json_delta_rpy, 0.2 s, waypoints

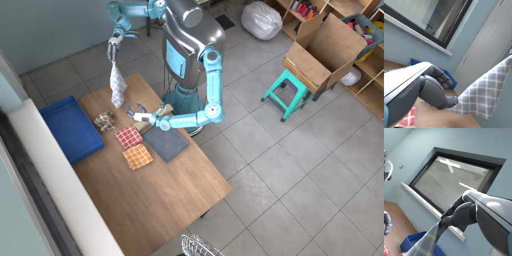R 526 -52 381, 52 50 -69, 61 35 71, 0, tips 13 41 126, 20 49 125, 4 50 126. L 538 137 180, -5 -97 -24, -99 8 -14, 30, tips 15 -24 124, 21 -69 126, 4 -69 125. Base. Camera 932 908 1505, -39 -31 -87, -78 61 13

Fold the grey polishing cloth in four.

{"right": {"position": {"x": 0.0, "y": 0.0, "z": 0.1}, "thumb": {"thumb_x": 4.2, "thumb_y": 25.3, "thumb_z": -9.8}, "index": {"index_x": -0.8, "index_y": -15.3, "index_z": -7.4}, "middle": {"middle_x": 0.6, "middle_y": -7.2, "middle_z": -3.6}}, "left": {"position": {"x": 0.0, "y": -0.3, "z": 0.0}, "grip": 0.32, "thumb": {"thumb_x": 0.1, "thumb_y": 0.3, "thumb_z": 0.0}, "index": {"index_x": 0.0, "index_y": -0.1, "index_z": 0.0}, "middle": {"middle_x": 0.0, "middle_y": -0.1, "middle_z": 0.0}}}
